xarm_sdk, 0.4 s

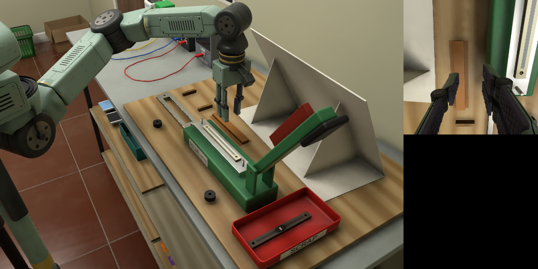R 641 -302 109, -1 1 -100, -91 40 1, 34. Camera -28 -731 638, 62 49 -61, 60 -80 -3
arm.set_servo_cartesian([640.7, -301.7, 108.6, 179.5, 0.2, -113.8])
arm.set_gripper_position(238)

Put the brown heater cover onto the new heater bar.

arm.set_servo_cartesian([676.4, -278.8, 67.2, 180.0, 0.1, -113.8])
